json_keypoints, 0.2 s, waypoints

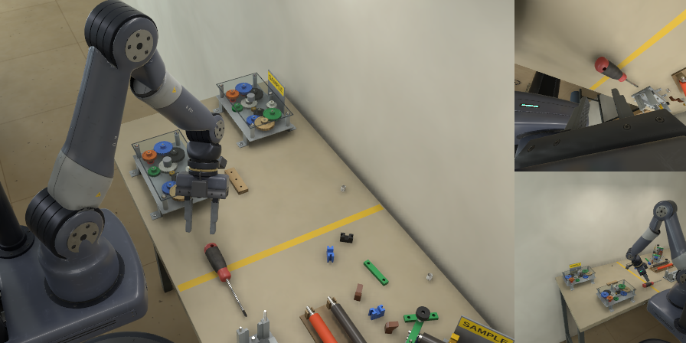R 325 14 918, -30 -48 -82, 85 -53 0, 44. Base. Camera 78 -800 1907, 31 65 -70, 90 -44 -1
{"arm": {"points": [361.2, 71.4, 1016.6, 298.1, 30.7, 917.8, 352.0, -3.0, 917.7]}, "base": [0.0, 0.0, 0.000]}

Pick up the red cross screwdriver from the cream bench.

{"arm": {"points": [354.3, 66.0, 982.1, 304.7, -7.2, 895.0, 366.5, -21.9, 895.4]}, "base": [0.0, 0.2, 0.000]}
